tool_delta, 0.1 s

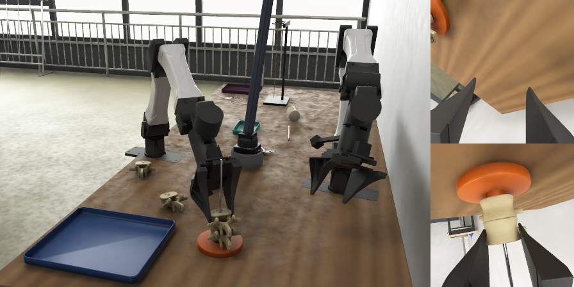R 13 468 834, 28 53 -80, 95 0 33, 47. L 248 428 859, -26 87 -41, 94 33 11, 75. Camera 538, 0 34 94, 100 -1 0

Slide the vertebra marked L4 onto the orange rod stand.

R500500500500500500513
